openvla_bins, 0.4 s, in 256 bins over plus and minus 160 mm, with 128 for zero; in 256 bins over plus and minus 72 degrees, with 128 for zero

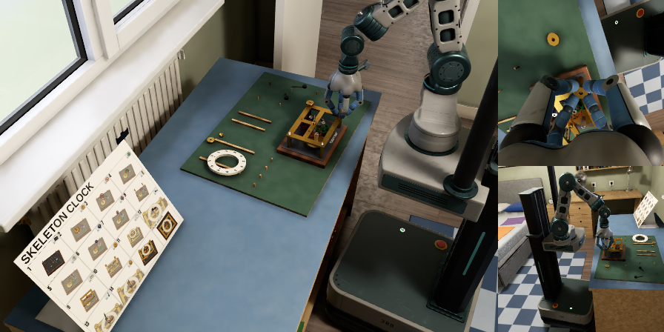R 308 -185 1677, 1 72 70, -6 69 -72, 18, tips 0 -18 157, 18 0 157, 0 18 157, -19 0 157. Base. Camera 1139, 0 -72 -70

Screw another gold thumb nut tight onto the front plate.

128 127 128 128 187 186 5 128 128 128 128 128 128 128 128 128 128 128 128 128 128 128
